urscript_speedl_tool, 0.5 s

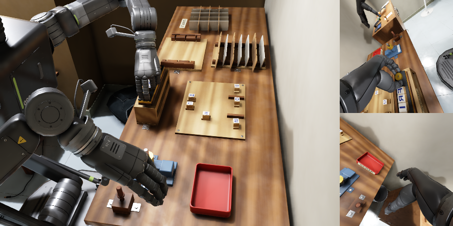R -102 487 348, 0 100 0, 98 0 -19, 96, tips 15 -12 123, 21 106 124, 4 106 125, -13 107 122, -28 104 102. L -112 564 752, 0 100 0, -2 0 100, 24, tips 14 -27 124, 24 -66 125, 6 -66 125, -10 -42 57, -22 -41 52. Base. Camera 1480, -4 66 75, 100 6 0

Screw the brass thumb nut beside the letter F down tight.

speedl(in_tool([0.000, 0.001, 0.001, 0.00, 0.00, 0.00]), a=5) # right
rq_move(0) # right
set_thumb([0.000, 0.000, 0.000]) # right
set_index([0.000, 0.000, 0.000]) # right
set_middle([0.000, 0.000, 0.000]) # right
set_ring([0.000, 0.000, 0.000]) # right
set_little([0.000, 0.000, 0.000]) # right
speedl(in_tool([-0.002, 0.000, 0.000, -0.01, 0.01, -1.55]), a=5) # left
rq_move(192) # left
set_thumb([0.002, -0.001, 0.000]) # left
set_index([0.000, 0.000, 0.000]) # left
set_middle([0.000, 0.000, 0.000]) # left
set_ring([0.000, 0.002, 0.012]) # left
set_little([0.000, 0.002, 0.010]) # left
set_base([0.000, 0.000, 0.000])
